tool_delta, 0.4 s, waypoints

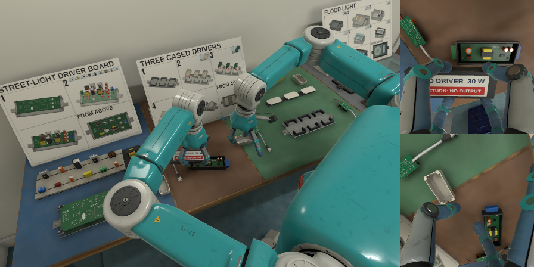R 103 624 560, -6 100 6, -81 -1 -58, 31, tips 0 -22 123, 96 0 109, 0 22 123, -96 0 109. L -50 621 487, 0 100 0, 71 0 70, 62, tips 0 37 122, 38 0 123, 0 -38 123, -39 0 123. Base. Camera 713, -4 73 68, 100 5 0

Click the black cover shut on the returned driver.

R516430498501501500501i500500501m500500500r499500500 L474554518499499500485t500467486i455501475m496547472r547501473 B500500500
